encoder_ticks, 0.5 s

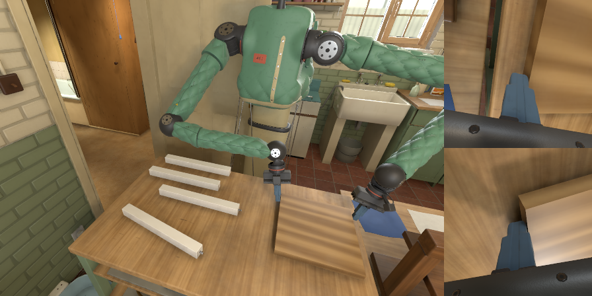R joints 50 15 -94 111 -151 78 -90, 517 210 30, 29 26 -92, -19 96 21, 0. L joints -1 86 -40 119 69 -43 -140, 482 512 32, 16 -22 -96, 8 -97 23, 0. Torso joints 925. Camera 1242 252 700, -78 -34 -53, -41 91 3
2619,2221,981,3308,335,2932,1019,0,2037,3024,1593,3400,2831,1564,460,0,925

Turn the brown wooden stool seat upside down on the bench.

2668,2244,1027,3410,396,3000,1031,0,2066,3113,1620,3502,2888,1554,509,0,927
